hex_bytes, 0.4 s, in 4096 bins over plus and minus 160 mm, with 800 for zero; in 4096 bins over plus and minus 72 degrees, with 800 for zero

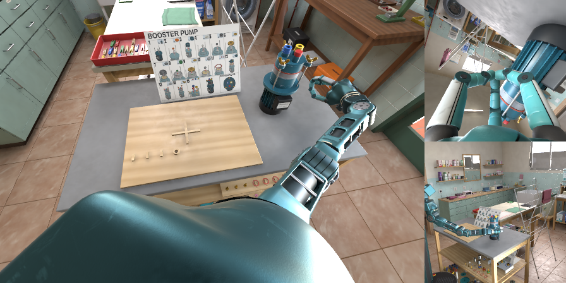R 425 437 576, -44 24 86, -89 0 -46, 0, tips 0 -7 148, 6 3 147, -5 3 148. Base. Head 34 57. Camera 590, 0 84 54, 100 0 0

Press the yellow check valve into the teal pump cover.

800800800800800800F828007398718E58838B67118818BC800800800800800
